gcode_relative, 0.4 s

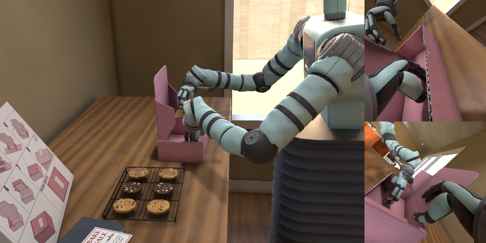R 521 -102 915, 16 59 -79, 21 76 61, 39, tips 13 13 105, 18 66 106, 3 64 105. L 472 30 815, 0 0 -100, -38 92 0, 41, tips 13 -13 104, 18 -66 105, 4 -66 105. Base. Camera 327 1194 1378, 14 -92 -37, -99 -14 -3

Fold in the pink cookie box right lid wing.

T1 G91 G1 X-3.8 Y6.7 Z2.6 A-0.8 B0.2 C-2.7 S40.1
T2 G91 G1 X0.2 Y0.7 Z-0.1 A0.0 B0.0 C0.0 S42.7
T2 M100 (thumb) 0.1 -1.0 1.0
